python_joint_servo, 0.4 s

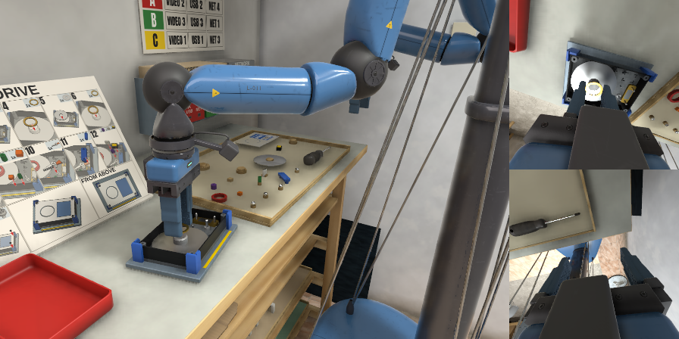R joints 4 -35 137 0 -102 -1, 220 -226 153, 0 0 -100, -6 -100 0, 94. L joints 48 4 89 0 -93 -32, 333 501 60, 0 0 -100, 28 -96 0, 31. Torso joints 845. Base. Camera -31 899 360, 45 -82 -36, -87 -49 2
right.servo_j([0.068, -0.610, 2.395, -0.003, -1.786, -0.012])
right.gripper.move(0.094)
left.servo_j([0.841, 0.069, 1.553, -0.005, -1.622, -0.553])
left.gripper.move(0.031)
torso.move(0.845)
base.move(0.000, 0.000, 0.000)

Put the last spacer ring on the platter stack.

left.servo_j([0.847, 0.064, 1.543, 0.002, -1.602, -0.558])
left.gripper.move(0.022)
